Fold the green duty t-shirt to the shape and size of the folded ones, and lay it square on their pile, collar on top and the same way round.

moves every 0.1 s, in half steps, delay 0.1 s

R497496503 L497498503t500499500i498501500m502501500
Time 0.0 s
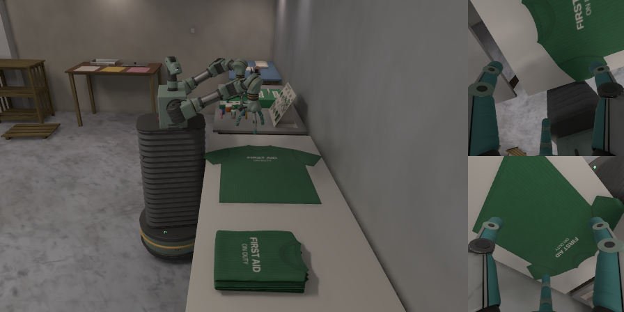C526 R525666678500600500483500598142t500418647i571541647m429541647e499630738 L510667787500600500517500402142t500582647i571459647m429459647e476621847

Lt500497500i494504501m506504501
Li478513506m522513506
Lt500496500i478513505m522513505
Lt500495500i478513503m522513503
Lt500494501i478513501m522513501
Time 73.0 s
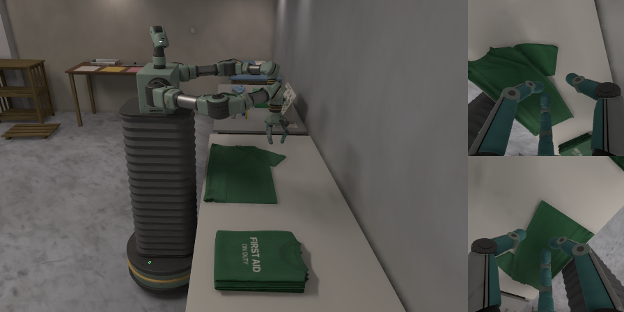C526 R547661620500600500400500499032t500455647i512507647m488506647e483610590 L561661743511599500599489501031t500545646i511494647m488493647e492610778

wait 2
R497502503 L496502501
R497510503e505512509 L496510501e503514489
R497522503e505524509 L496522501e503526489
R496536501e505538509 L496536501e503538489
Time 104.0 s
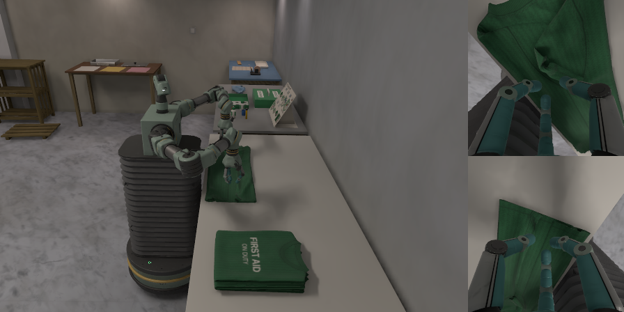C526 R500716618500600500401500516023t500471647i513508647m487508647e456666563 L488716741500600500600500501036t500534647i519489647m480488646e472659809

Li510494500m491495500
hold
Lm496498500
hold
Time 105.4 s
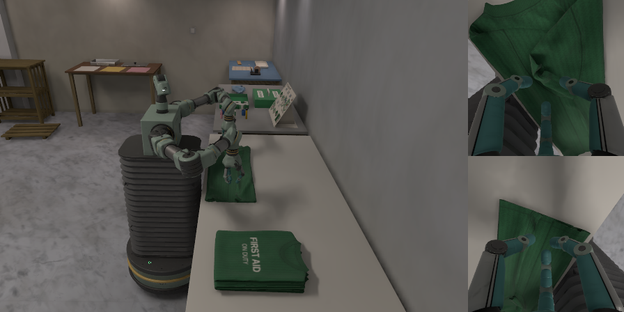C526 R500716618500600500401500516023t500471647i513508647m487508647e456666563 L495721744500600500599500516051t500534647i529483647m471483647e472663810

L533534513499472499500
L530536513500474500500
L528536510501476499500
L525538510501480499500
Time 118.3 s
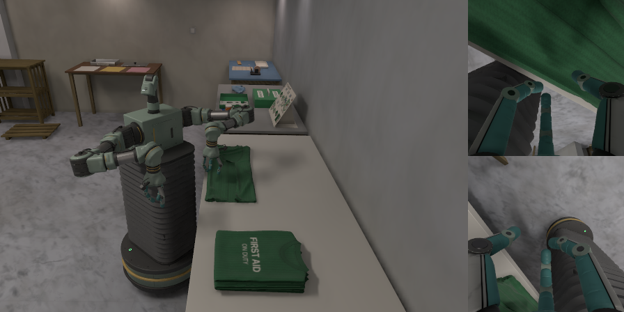C526 R415716571500600500436500577038t500446646i512507647m488507647e346666559 L470726664494600503588507453038t500554647i512493647m488493647e518663715

R513494512500504500500 L520490490499508499500
R524492521500508500500 L535486479499514499500
R535490528500512500500 L547482469499518499500
R545488535500514500500 L560480460499524499500
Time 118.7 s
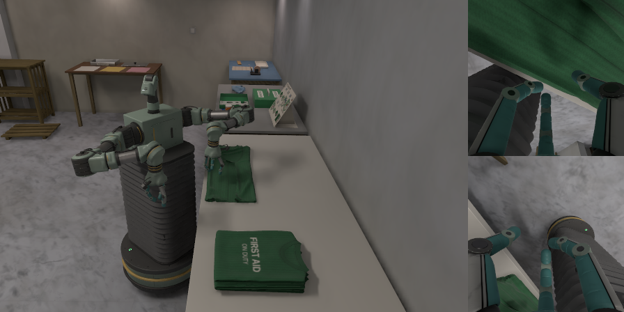C526 R418716573500600501438500579038t500446646i512507647m488507647e350664558 L474725661495600503585506448038t500554647i512493647m488493647e518663716

R552488540500516500500 L569476454496528498500
R557490543500518500500 L574478450496530498500
R560490546500520500500 L574478450497532497500
R560490546499520499500 L571482450497532497500
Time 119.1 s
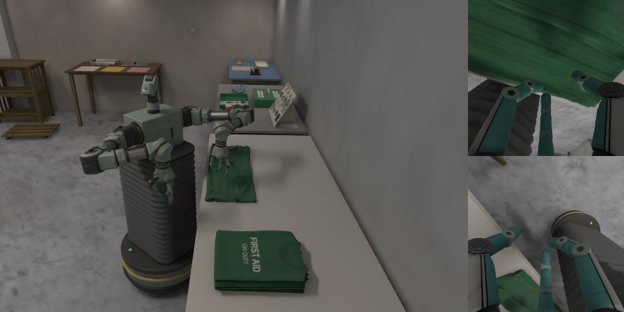C526 R427714580500600501446499584038t500446646i512507647m488507647e360661558 L486721653496600503576505435038t500554647i512493647m488493647e518663715

R559492549499520499500 L568484450497532497500
R559494549500520500500 L567486451496532496500
R559496549500520500500 L564488451496532496500
R559496549500520500500 L561490454496532496500
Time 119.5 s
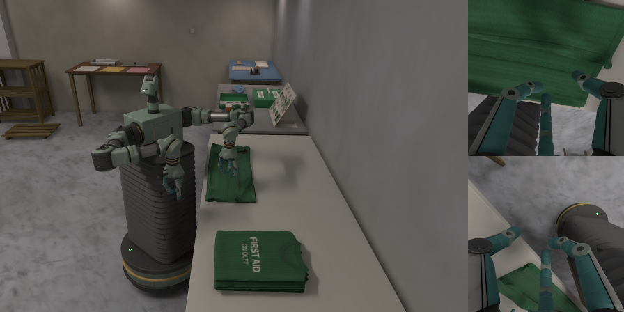C526 R436714587500600500456500590038t500446646i512507647m488507647e372658560 L497719645498600502563503422038t500554647i512493647m488493647e517665711

R559496549500518500500 L558492454497532497500
R561496550500518500500 L554494455497532497500
R561496550500520500500 L551496455497532497500
R561500550499520499500 L548498457496532498500
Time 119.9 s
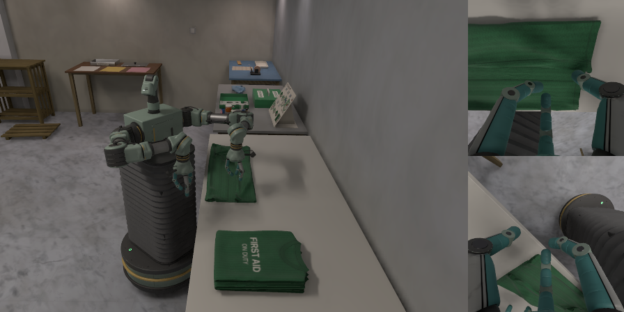C526 R446713595500600500466500594038t500446646i512507647m488507647e384655563 L506718637499600501548501412038t500554647i512493647m488493647e516668706

R561502550499522499500 L545500457497532500500
R559508552499522499500 L543502459499532499500
R559514552500522500500 L539506457499532499500
R559522552500522500500 L538510458499532499500
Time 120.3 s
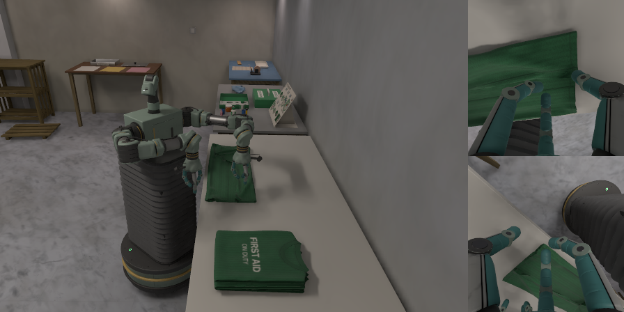C526 R456715603500600500478500597038t500446646i512507647m488507647e395653568 L514719630499600500531501405038t500554647i512493647m488493647e514672700

R561528553500522500500 L535514461499532499500
R561534553501522499500 L533518462499530499500
R559536554501522499500 L531520462499530499500
R555536550499520499500 L526520466499528499500
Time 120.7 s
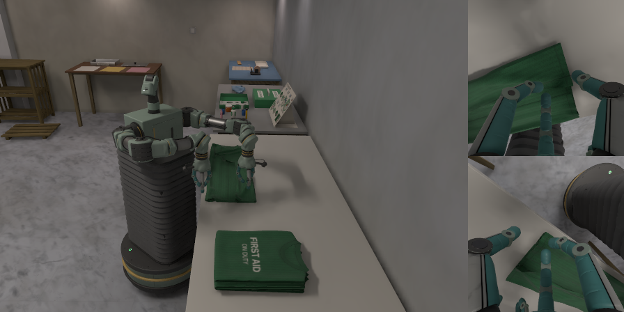C526 R466720611500600500490500599038t500446646i512507647m488507647e407655573 L520722624499600500514500401038t500554647i512493647m488493647e511676693

R547532544499518499500 L520520471500526500500
R538526536499514499500 L514516480500520500500
R527520527500510500500 L508512485500514500500
R516510518 L503506492
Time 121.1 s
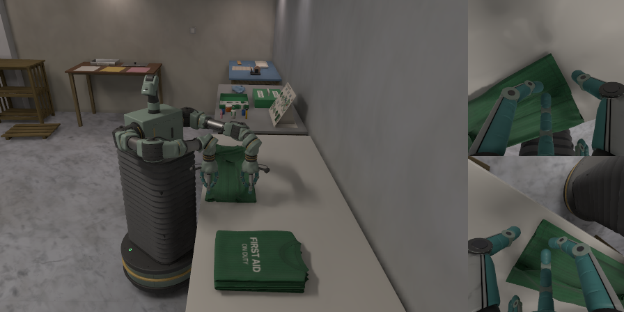C526 R473725618500600500498500600038t500446646i512507647m488507647e415657579 L523725619499600500502500400038t500554647i512493647m488493647e509679687

R506504510501504499500 L500502497499504499500
hold
R499498501
L499496501
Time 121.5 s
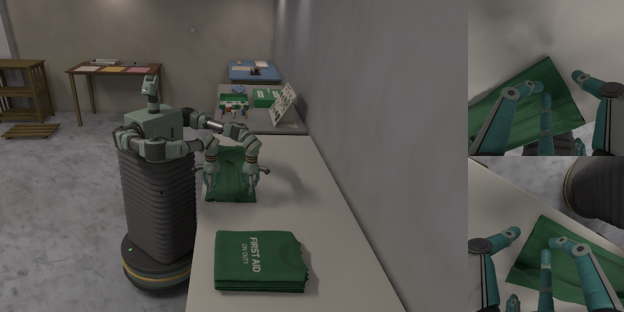C526 R474726619500600500500500600038t500446646i512507647m488507647e416658579 L523726619500600500500500400038t500554647i512493647m488493647e508679687

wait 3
R497498500 L497494500
R496498498
hold
L496496501
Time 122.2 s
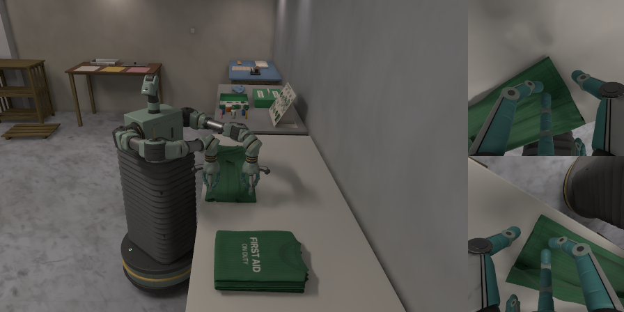C526 R474726619500600500500500600038t500446646i512507647m488507647e416658579 L524726618500600500500500400038t500554647i512493647m488493647e508679686

hold
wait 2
R500500503 L499500501
R500504503 L500504503
R501512504 L500512503501500499500
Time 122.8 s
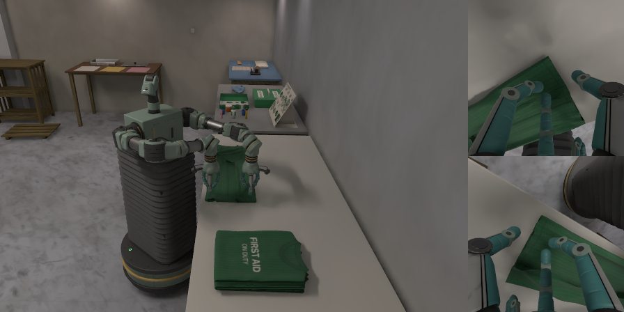C526 R473726619500600500500500600038t500446646i512507647m488507647e416658579 L523726618500600500500500400038t500554647i512493647m488493647e508679686

R501518504 L500516503503500500500
R502522506503500500500 L500522503
R502526506 L500526503503500500500
R502528506 L499530501
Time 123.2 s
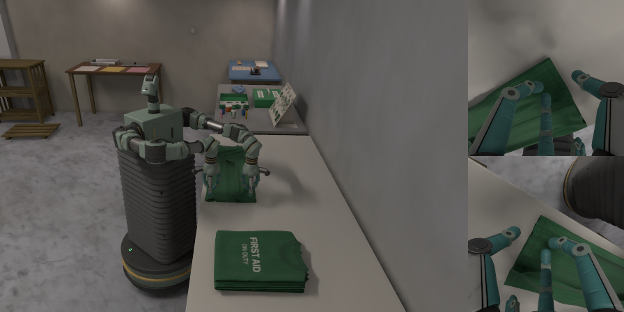C526 R474729619500600501500499600038t500446646i512507647m488507647e417661579 L524729619499600501500501400038t500554647i512493647m488493647e508682686

R501530504503500500500 L499530501503500500500
R501532504 L499530501503500500500
R500532503503500500500 L500530503
R500532503 L500530503501500499500
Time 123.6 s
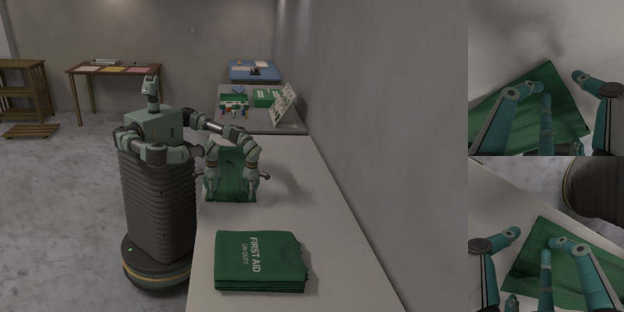C526 R475735620500600502500498600038t500446646i512507647m488507647e417665579 L524734619499600503500503400038t500554647i512493647m488493647e507685685

R499530501501500499500 L497530503
R499528501 L497528503
R499524501 L497524503
R499518501 L499518501
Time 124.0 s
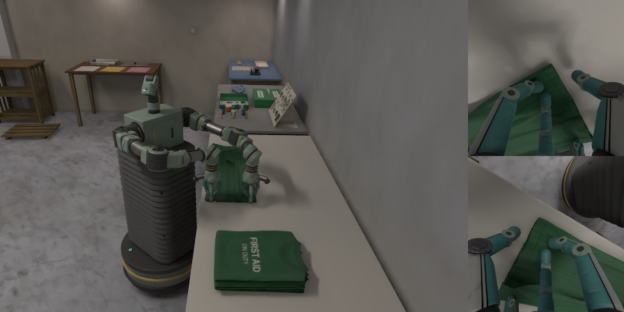C526 R475740620500600503500497600038t500446646i512507647m488507647e417669579 L524740619500600503500503400038t500554647i512493647m488493647e506688685

R499514501 L499512501
L497506503
L497504503
hold
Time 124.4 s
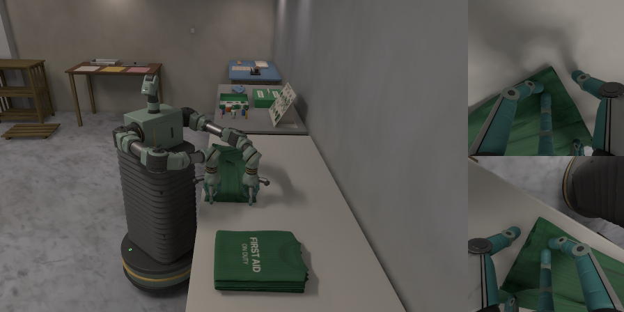C526 R475741620500600503500497600037t500446646i511506646m488506646e418670579 L524741619500600503500503400038t500554647i512493646m488493646e506689685

hold
Lt500478500
Lt500475500
Lt500476499
hold
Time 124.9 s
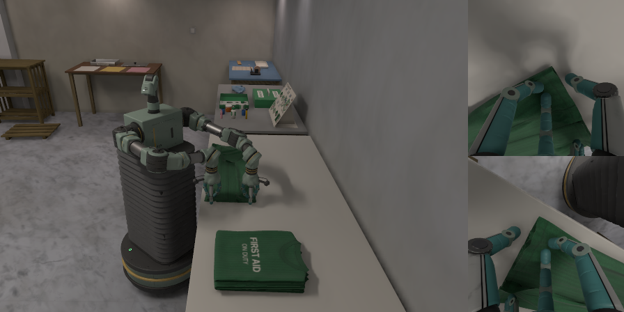C526 R475741620500600504500496600037t500446646i511506646m489506646e418670579 L524741619500600503500503400024t500534647i511494646m489493646e506689685

hold
hold
hold
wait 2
Rt500521501
